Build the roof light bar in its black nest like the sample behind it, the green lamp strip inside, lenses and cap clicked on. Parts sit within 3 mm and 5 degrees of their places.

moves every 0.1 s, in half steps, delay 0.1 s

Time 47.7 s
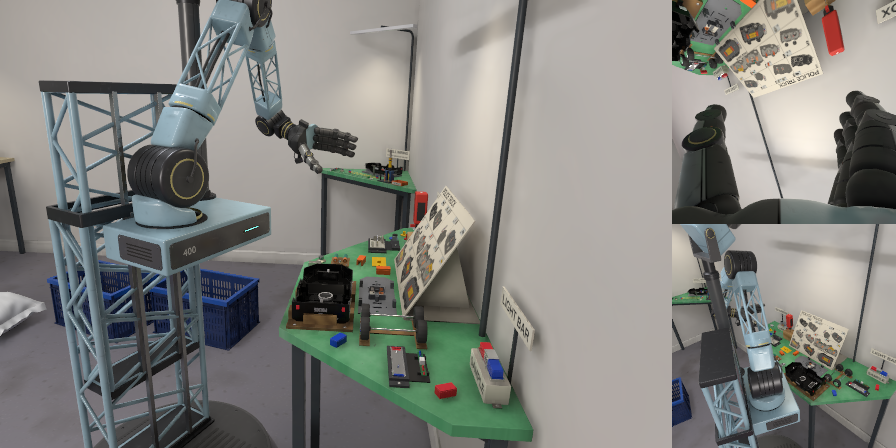C516 R500550621581536453558469576152t500408676i530590678m500590678r470590678e441444571

hold
Ri500503499r500503499
Ri500513494r500513494
Ri500521490r500521490
Ri500528482r500528482
Ri500521485r500521485
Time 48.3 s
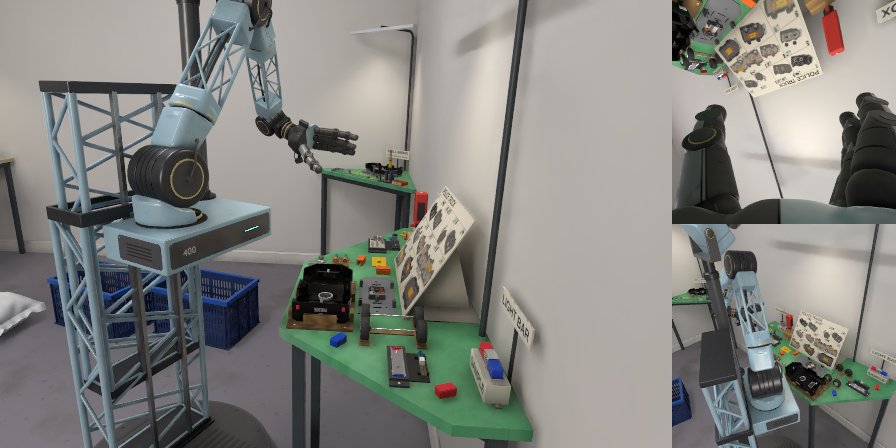C516 R500550621581536453558469576152t500408676i530606671m500590678r470606671e441444571

Ri500512490r500512490
hold
Ri500508494r500508494
Ri500507494r500507494
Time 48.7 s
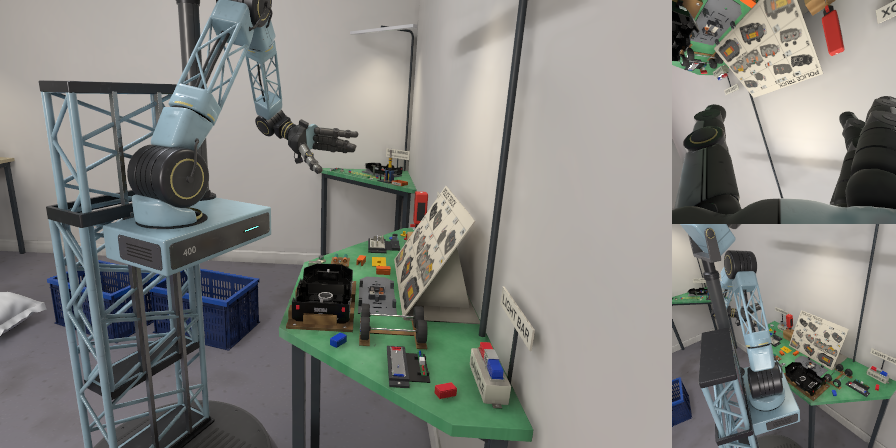C516 R500550621581536453558469576152t500407676i530618663m500590678r470618663e441444571

R503504489499500501500t500504500m500497500
R511512472499498504500t500507500m500493500
R525522449494494511500t500510500m500490500
R539530429487490521500t500511500m500489500
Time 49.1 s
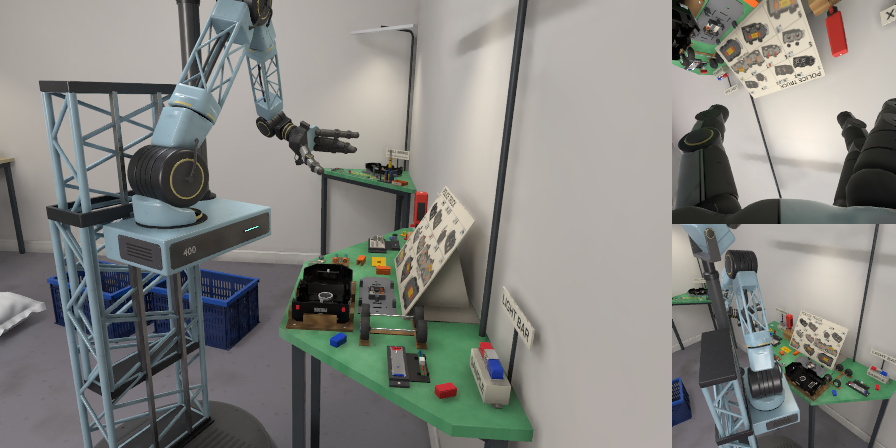C516 R501552618580537454558471577149t500412676i530624657m500585679r470624657e441443570

R552536416482486530500t500510499m500489499
R559540412480484537500t500508499m500489499
R560540411479480541500t500507499m500490499
R562540409479478541500t500506500m500490500
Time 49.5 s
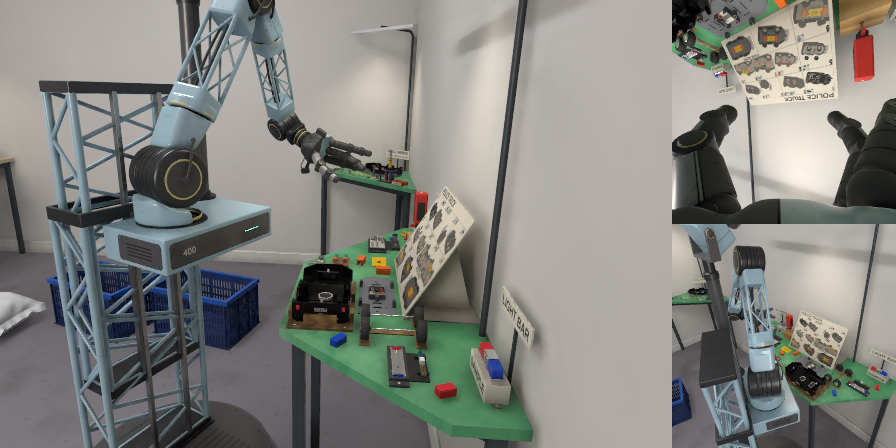C516 R512560601576548456553495585124t500424676i530625657m500571678r470625657e444439559

R560540408480476540500t500507500m500489500
R562540409483474540500t500507500m500488500
R557540408483472540500t500508500m500488500
R553540404483472537500t500509500m500488500
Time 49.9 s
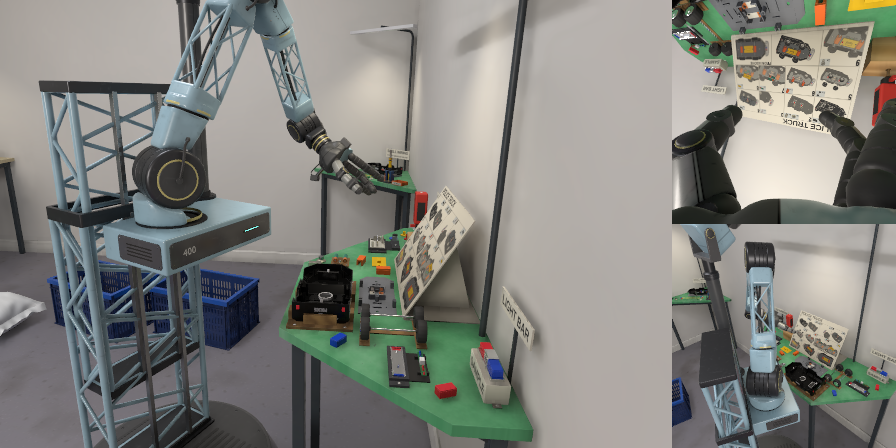C516 R525569582567563461535521592104t500431676i530625657m500558678r470625657e447435546

R545540398485472535500t500509500m500488498
R539538395487472535500t500509500m500488493
R533536392489470534500t500509500m500488488
R533538392487468533500t500509500m500489485
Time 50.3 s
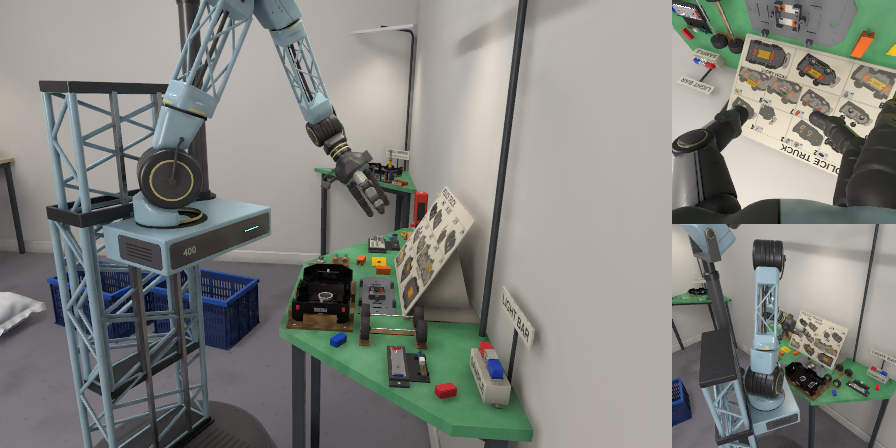C516 R533578561557575466508537593080t500440676i530625657m500543674r470625657e449433534

R533538392489468531500t500510500m500490489
R535538391492468531500t500509497m500490493
R532536394493468530500t500510492m500490498
R529534399493468527500t500511487m500494499
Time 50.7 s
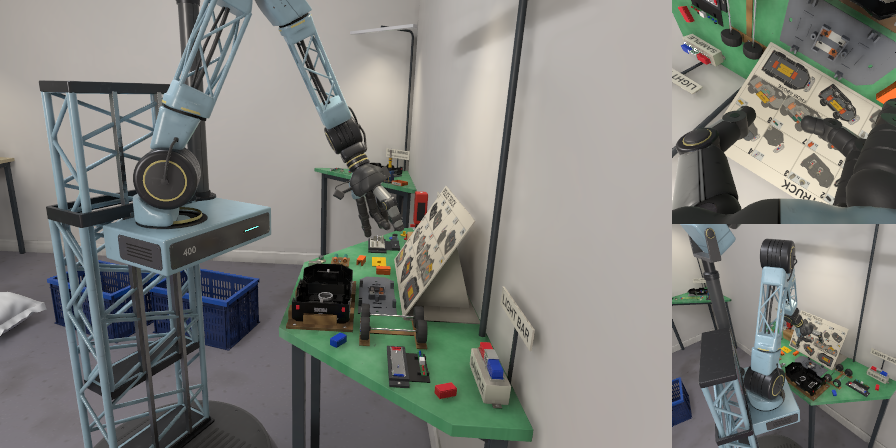C516 R540586539546584472478542588056t500450675i530625657m500530660r470625657e452432524

R528534407494470525500t500511484m500495500
R526532411496470524500t500511488m500496500
R526530414496472521500t500509493m500496500
R524528419497472520500t500508498
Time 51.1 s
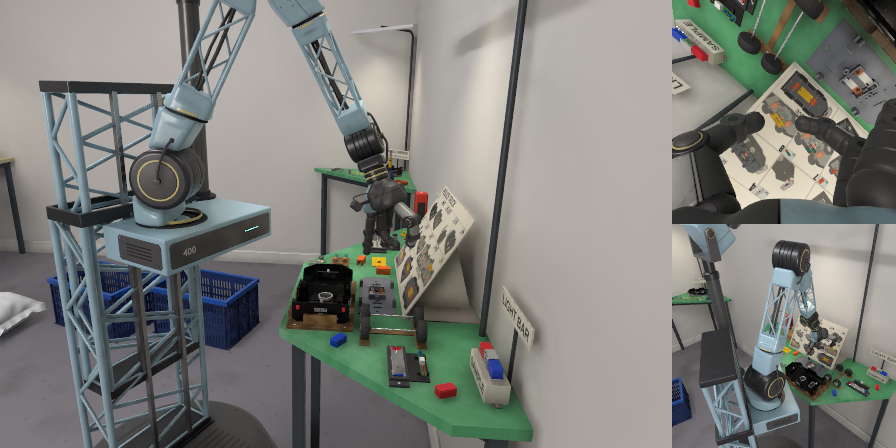C516 R546593520536591478452538579035t500465658i530625657m500524660r470625657e459434513

R521528425497472520500t500506500
R518526428499474518500t500506501
R514526429499474518500t500506501
R507526431500472517500
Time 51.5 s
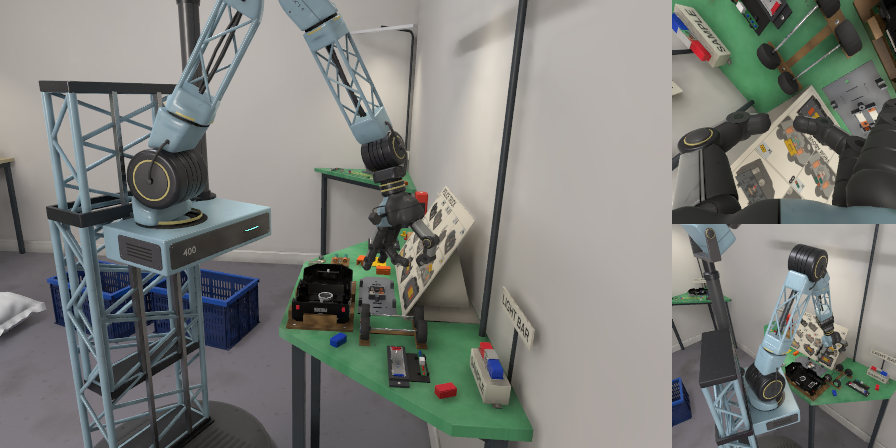C516 R549599505527595482433532567026t500472658i530625657m500522660r470625657e466438500

R504528431500472517500t500502499i500499500m500495498r500499500
R501528431503472517500t500500499i500500499m500500501r500500499
R502528429503472517500t500501499i500500499m500497499r500500499
R501530428503470517500t500501501m500502501
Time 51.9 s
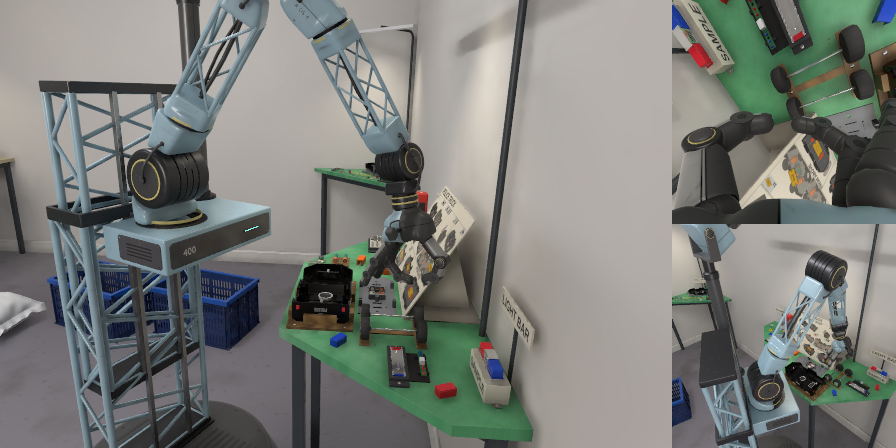C516 R550605491518598488417522552021t500475657i530623658m500520660r470623658e470444483

R501532425504468518500i500501500r500501500
R501534417506466520500
R500538409506464520500t500501500
R501540408507462518500m500501500
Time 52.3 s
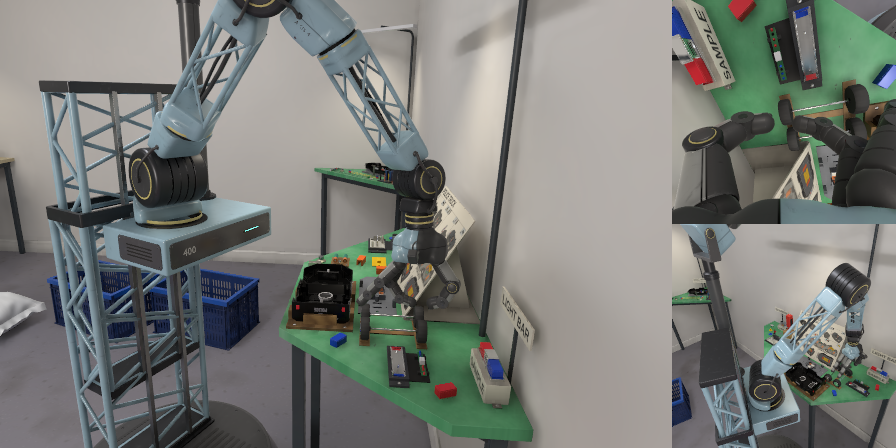C516 R550612474506600494406508532022t500476658i530626656m500521660r470626656e472453462

R502542415509462517500
R501542434509470514500
R498538456506482508500
R500526480501492504500
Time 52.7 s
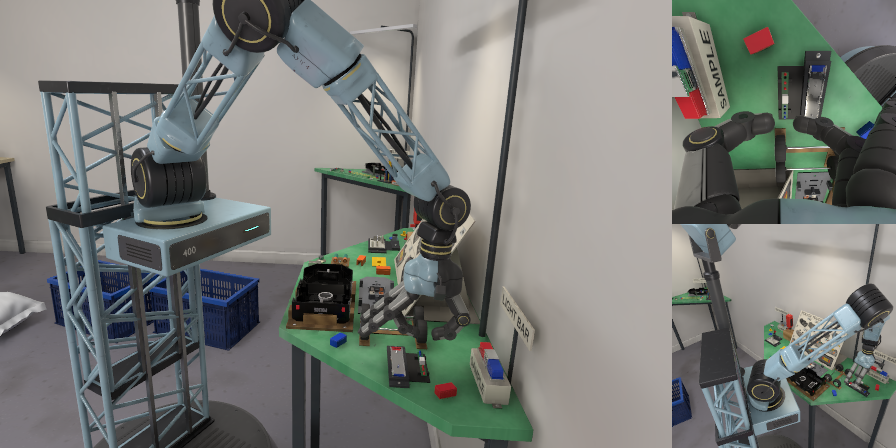C516 R550620459496600500400496508022t500476658i530625657m500522660r470625657e473467441

R500514492500496500500
R500504497
hold
hold
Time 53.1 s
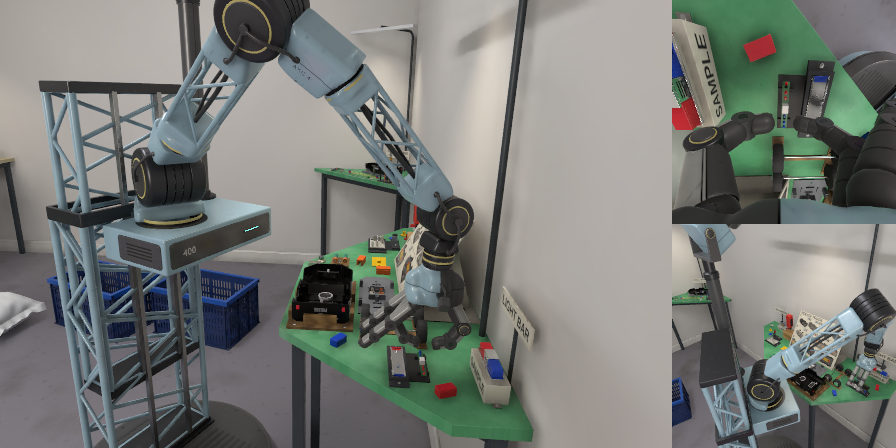C516 R550623457495600500400495505022t500476658i530625657m500522660r470625657e474471438

hold
R497514503
R493530504
R493536504
R497528503
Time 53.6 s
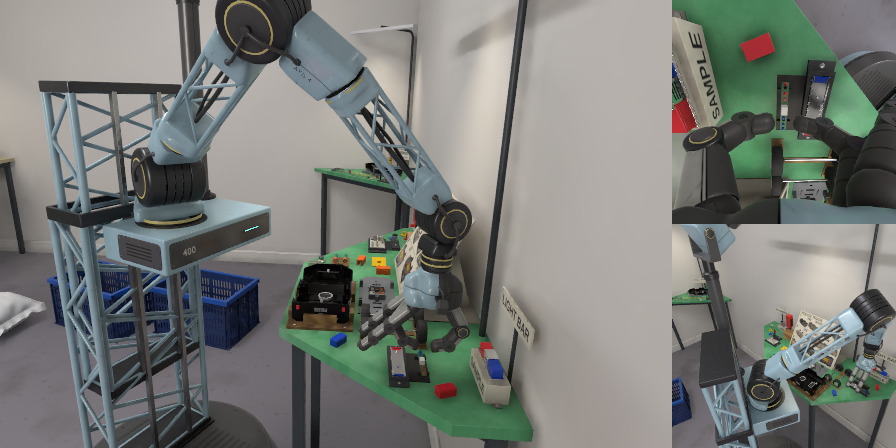C516 R549626457495600500400495506022t500476658i530625657m500522660r470625657e475472438

R499520501
R500516500
R500510500
Rt500502500m500498500
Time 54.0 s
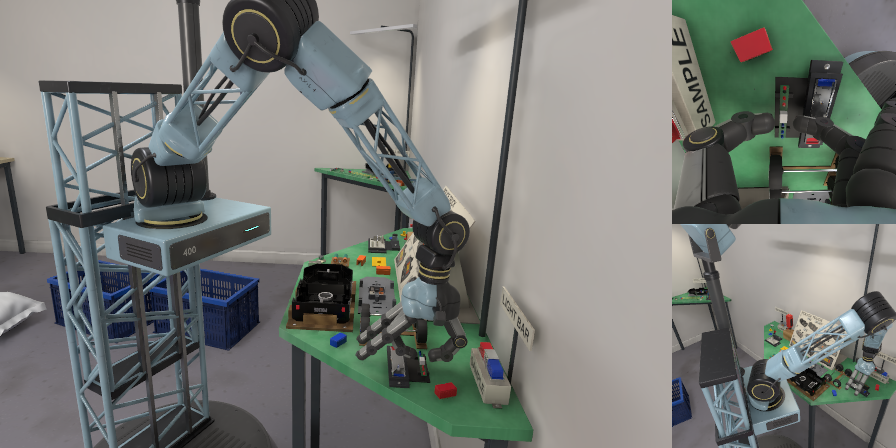C516 R549631458495600500400495506022t500476658i530625657m500522660r470625657e478475438

Rt500505500m500495500
hold
Rt500504500m500495500
Rt500504500m500495500
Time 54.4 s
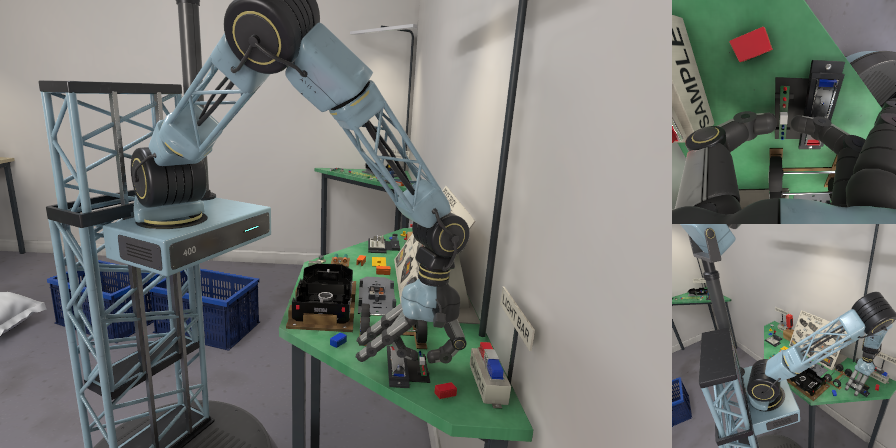C516 R549631458495600500400495506015t500479658i530625657m500518660r470625657e478475438

Rm500495500
Rt500504500m500495500
Rt500504499m500495500
Rt500504499m500495500
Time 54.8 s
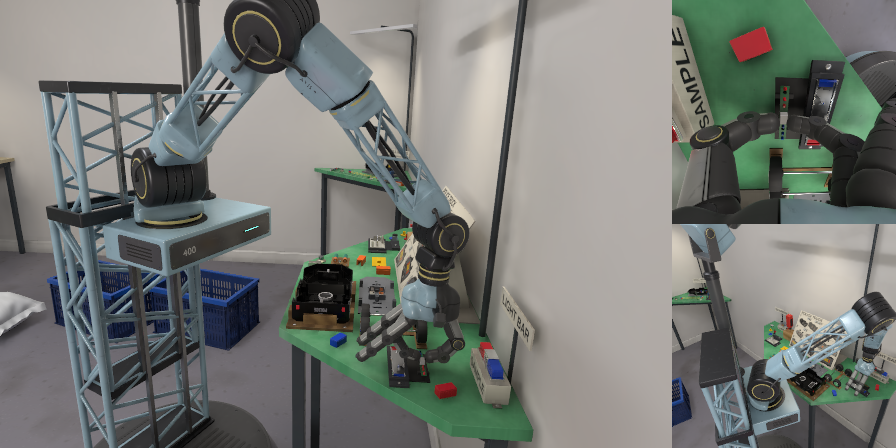C516 R549631458495600500400495506006t500483658i530625657m500513660r470625657e478475438

Rt500500499m500499499
Rt500501499i500499501m500497498r500499501
Rt500502498i500494505m500495497r500494505
Ri500491507m500496498r500491507
R500494500i500491507m500495498r500491507
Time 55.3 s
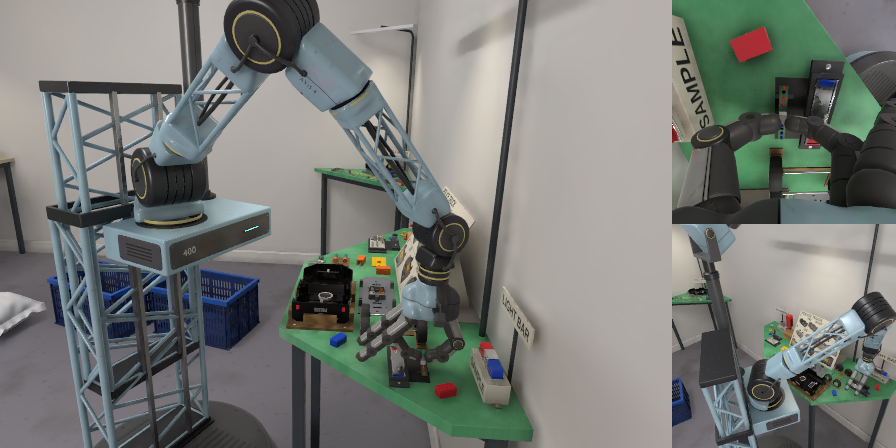C516 R549631458495600500400495506003t500484658i530623658m500511660r470623658e478475438

R500486500t500503499i500492506r500492506
R500478500i500492505r500492505
R500472500i500492505r500492505
R500472500i500492505r500492505
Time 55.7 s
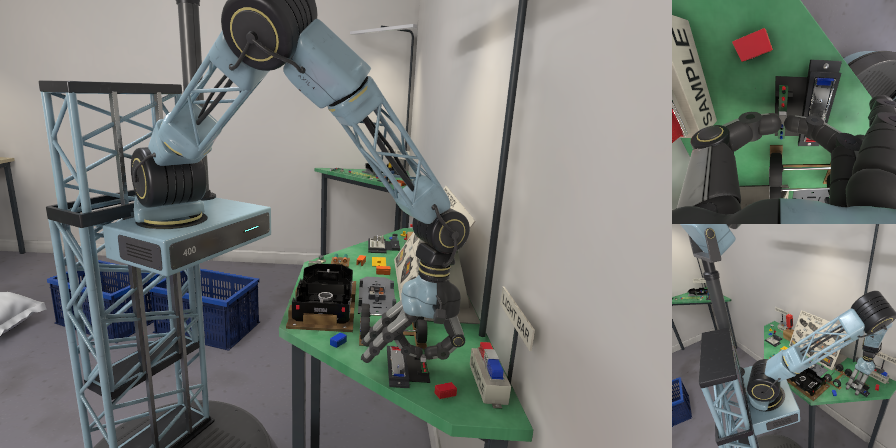C516 R549629458495600500400495506003t500484658i530613667m500510660r470613667e477474438

R500474500i500492505r500492505
R500482500i500492504m500495497r500492504
R500490500
R500496500
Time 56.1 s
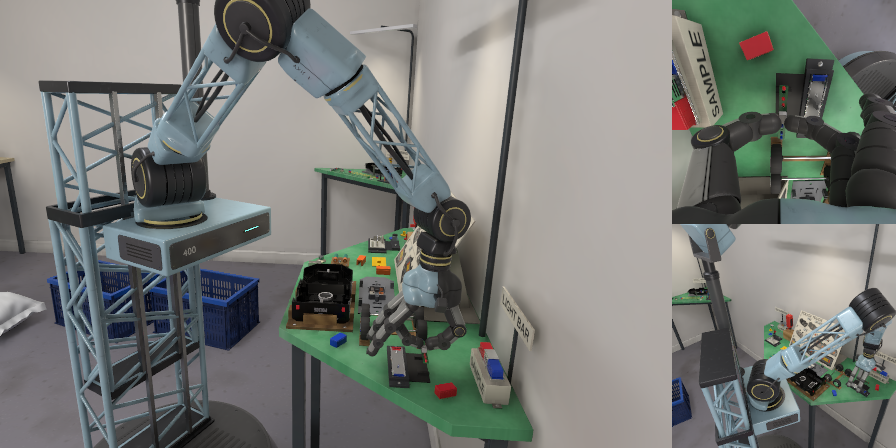C516 R549624458495600500400495506003t500484658i530603672m500510660r470603672e474471439

hold
hold
hold
R499480501500506500500
R497462500499516501500
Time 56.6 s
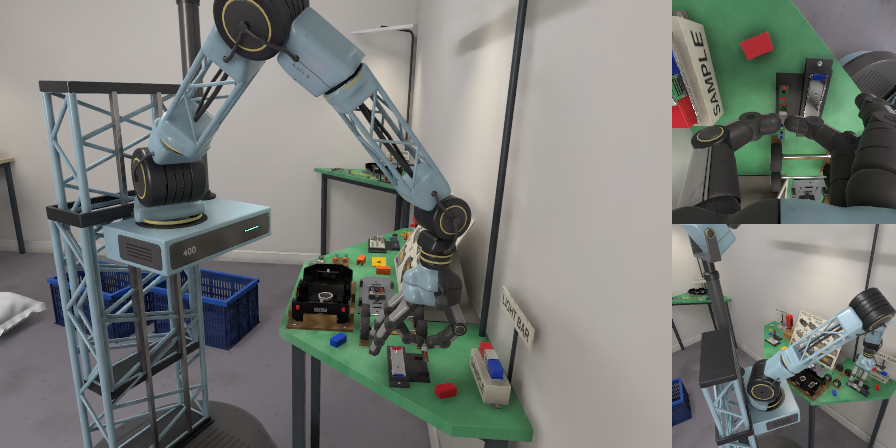C516 R549623458495600500400495506003t500484658i530600673m500510660r470600673e474470439

R494456500499536501500
R493464501497556500500
R490474501497570500500
R490482501496576499500
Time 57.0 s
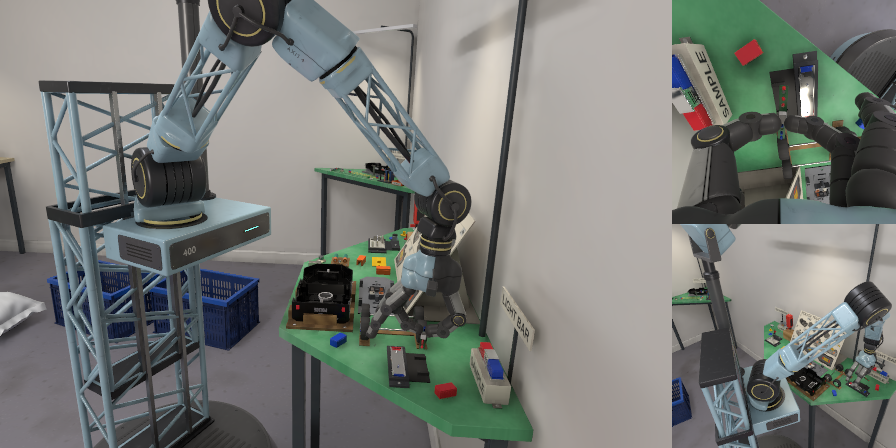C516 R548616458495600500405495529003t500484658i530600673m500510660r470600673e471464443

R490492501496576499500
R489498500499576499500
R487498501499578499500
R489500500497578500500
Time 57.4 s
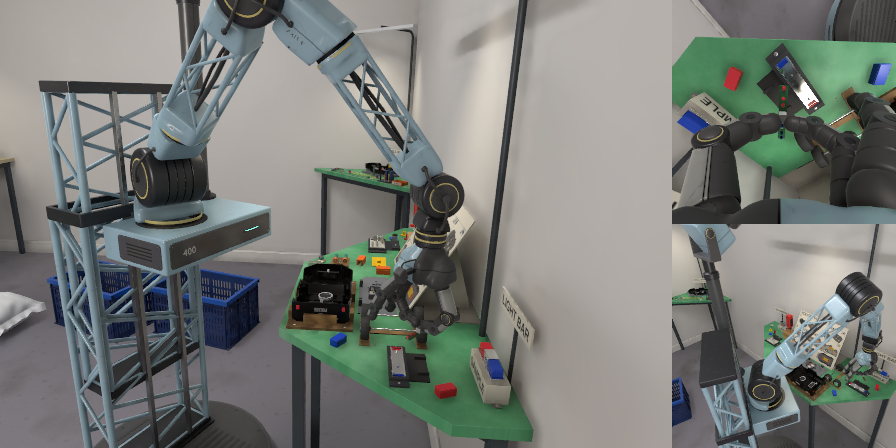C516 R546613458496600500434497575003t500484658i530600673m500510660r470600673e471458451

R490500501497576500500
R490500501499576499500
R489500500499578499500
R489500500499578499500
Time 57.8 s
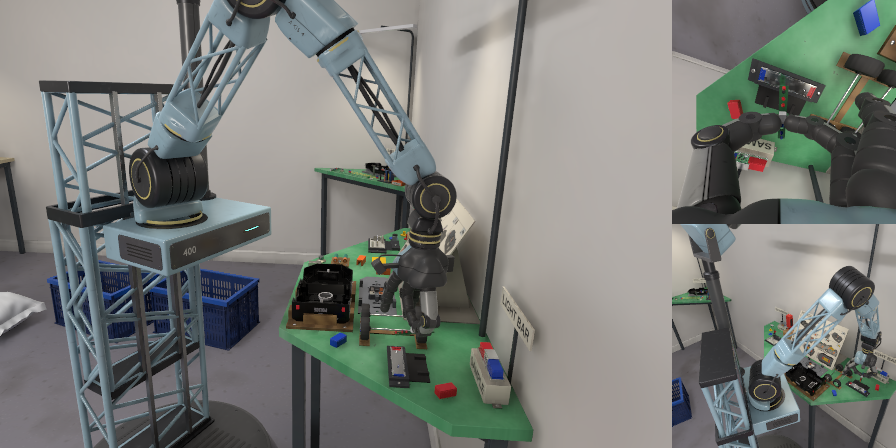C516 R544613458497600501484499599003t500484658i530600673m500510660r470600673e472454459

R489500503497576500500
R490498501499576499500e509484548
R489500503499576499500e509486545
R490502501499578499500
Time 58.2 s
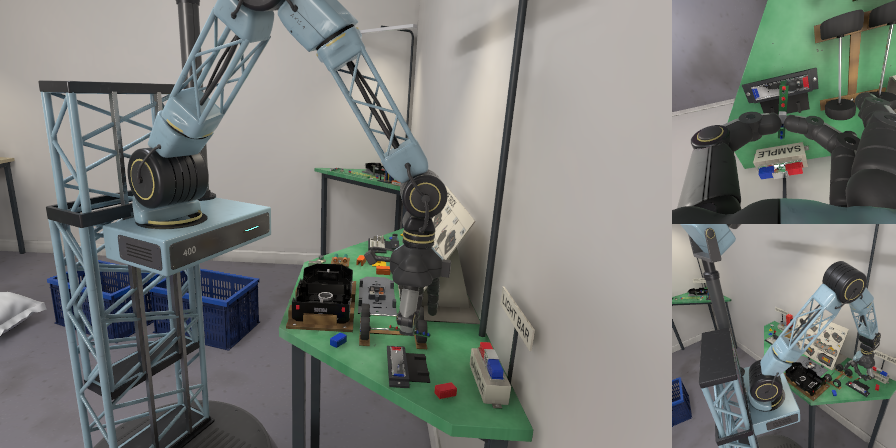C516 R541613458499600500539500592003t500484658i530600673m500510660r470600673e473451467

R489500500499578499500
R489500500499576499500
R487510501499576499500
R490522501499576499500
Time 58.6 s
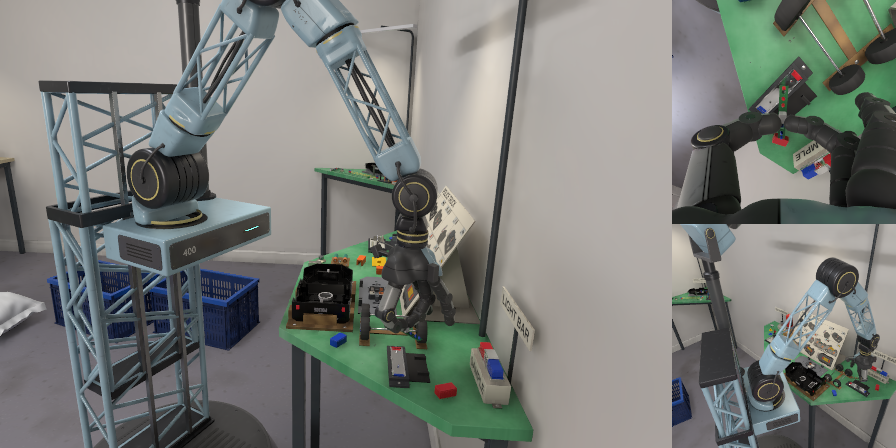C516 R539613458500600500582500557003t500484658i530600673m500510660r470600673e475449475

R490534501501572499500
R492542500501566499500
R493548499500548500500
R496546501499530499500
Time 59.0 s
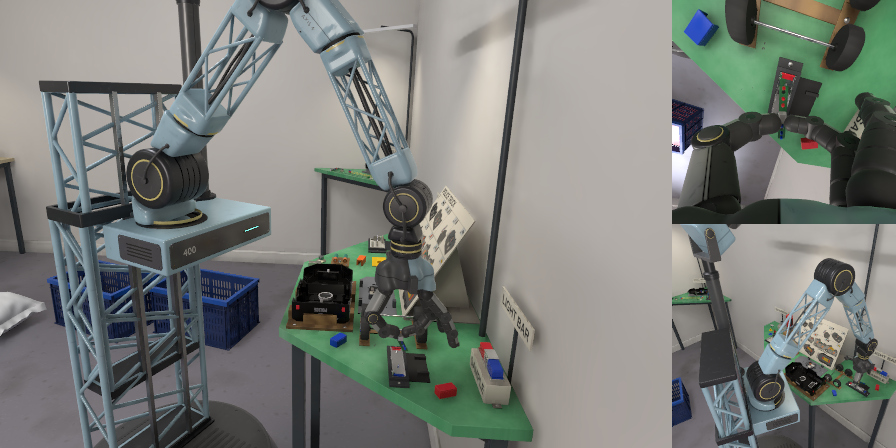C516 R537620458501600500600499508003t500484658i530600673m500510660r470600673e480451480

R497534503499514499500
R499518499
R500506500500500500500
hold
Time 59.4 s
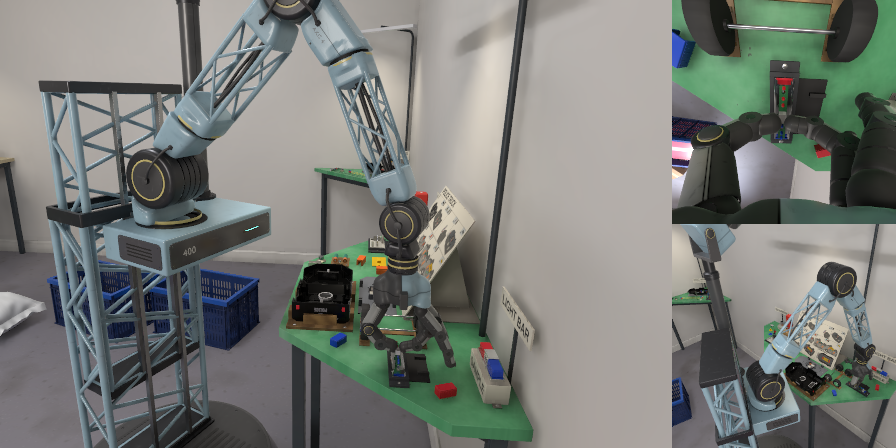C516 R537627458502600499600498494003t500484658i530600673m500510660r470600673e485455480

hold
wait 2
R501498496
R501498493501500499500
R501502493
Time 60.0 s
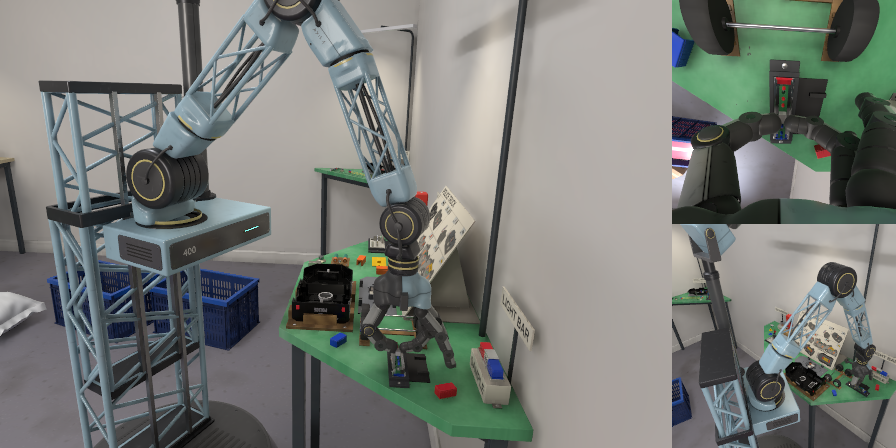C516 R537627458502600499600498494003t500484658i530600673m500510660r470600673e485455480

R500506497
R500508500
R500506500
R499506499
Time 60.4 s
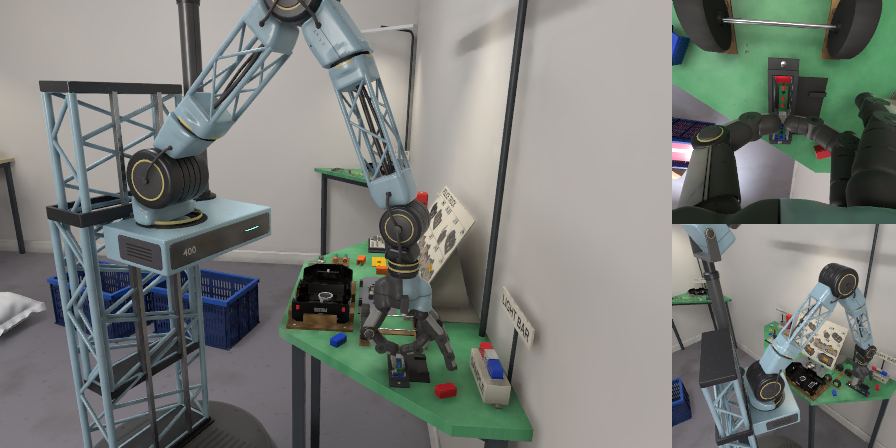C516 R537628457502600499600498494003t500484658i530600673m500510660r470600673e485456479

R499508499
R500508500
R500506500
R499506501
